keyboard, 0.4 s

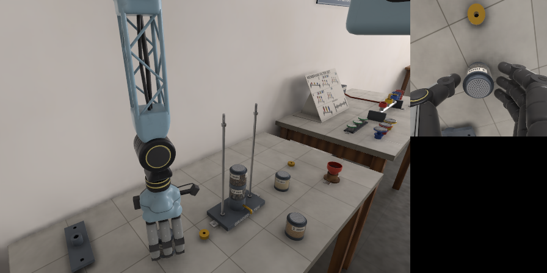R -123 518 465, -1 100 1, 28 1 -96, 69, tips 0 -47 176, 30 44 178, 0 45 178, -30 45 178. Base. Camera 568, -1 42 91, 100 2 0

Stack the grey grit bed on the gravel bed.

> x13 thumb 0 6 0 index 0 -6 0 middle 0 -8 0 ring 0 -6 0
